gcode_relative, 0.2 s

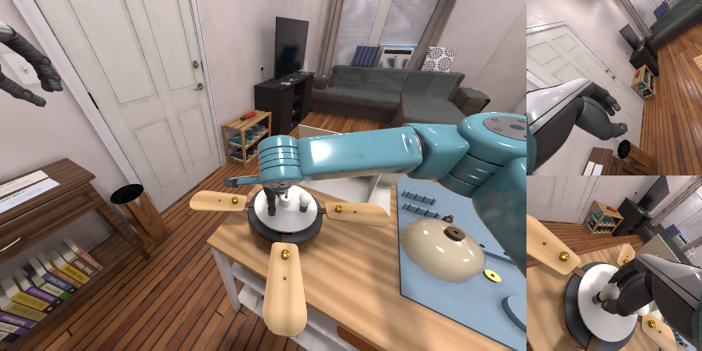R 505 -25 192, 0 1 -100, 99 -15 0, 27, tips 14 25 124, 22 68 125, 4 67 125. L 507 388 466, 34 1 -94, -94 -5 -34, 26, tips 15 -26 124, 21 -68 125, 5 -68 125. Base. Head 0 39. Camera 173 0 545, 78 0 -63, 0 -100 0

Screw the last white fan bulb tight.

T1 G91 G1 X0.3 Y0.3 Z-0.1 A0.2 B-0.1 C-5.1 S12.3
T2 G91 G1 X0.0 Y0.0 Z0.0 A0.0 B0.0 C0.0 S26.2
